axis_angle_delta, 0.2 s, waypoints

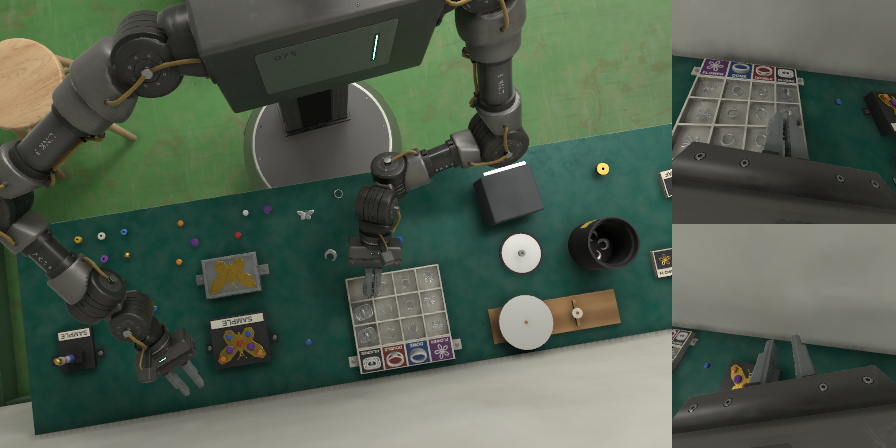R 597 -421 145, 78 21 -59, 26 -97 0, 22. L 506 -4 85, 79 -23 -57, -28 -96 0, 5. Base. Camera 476 -79 1354, -10 3 -99, 26 97 0

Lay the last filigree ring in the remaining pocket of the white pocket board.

right position: 0.0 0.0 0.0
left position: -0.5 -2.3 -3.1; rotation: -0.01 0.03 -1.00 1.4; gripper: 0.0
base: 0.0 0.0 0.1
